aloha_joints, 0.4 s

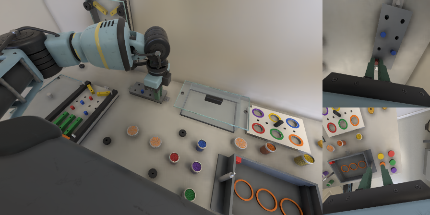R joints 131 79 -74 128 106 -107 51, 373 -366 182, 0 0 -100, 0 -100 0, 26. L joints 117 39 -88 100 -95 90 151, 532 185 31, 0 0 -100, 100 0 0, 11. Torso joints 315. Base. Camera 210 30 427, 55 24 -80, 40 -91 0
[2.050, 0.684, -1.528, 1.745, -1.651, 1.562, 2.634, 0.10, 2.290, 1.386, -1.296, 2.228, 1.851, -1.876, 0.889, 0.24, 0.315, 0.000, 0.000, 0.000]

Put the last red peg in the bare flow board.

[2.090, 0.689, -1.499, 1.754, -1.611, 1.610, 2.636, 0.06, 2.290, 1.386, -1.296, 2.228, 1.851, -1.876, 0.889, 0.24, 0.315, 0.000, 0.000, 0.000]
